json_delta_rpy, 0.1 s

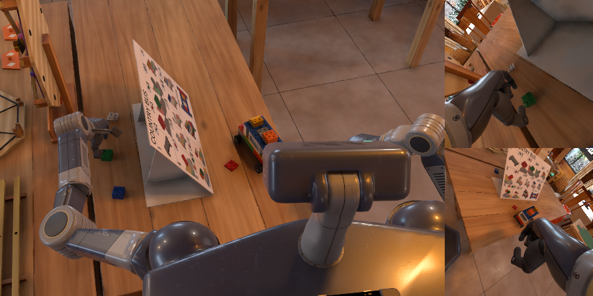R 362 -198 203, 0 0 -100, 66 75 0, 7, tips 18 31 107, 18 63 107, 7 43 74, -10 40 66, -21 39 60. L 645 446 51, 0 2 -100, -98 18 0, 28, tips 16 -17 107, 16 -76 108, 6 -44 74, -10 -40 66, -21 -39 59. Base. Camera -291 181 1129, 64 -6 -77, -10 -99 0

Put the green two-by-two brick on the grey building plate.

{"left": {"position": {"x": -0.3, "y": 0.1, "z": -7.5}, "rotation": {"roll": 0.1, "pitch": 0.1, "yaw": 0.8}}}
